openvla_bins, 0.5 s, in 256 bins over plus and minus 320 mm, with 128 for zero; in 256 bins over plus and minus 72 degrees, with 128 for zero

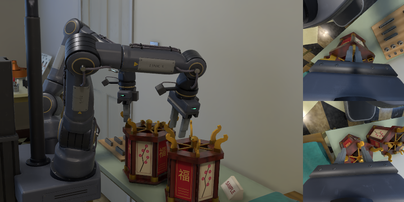R 82 88 1206, -16 87 46, -44 -48 76, 48. L -99 71 1527, -2 97 22, 21 -21 95, 6. Base. Camera 642, 2 -98 -22

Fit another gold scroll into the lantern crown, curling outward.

128 128 128 128 128 128 111 128 128 128 128 128 128 50 128 128 128
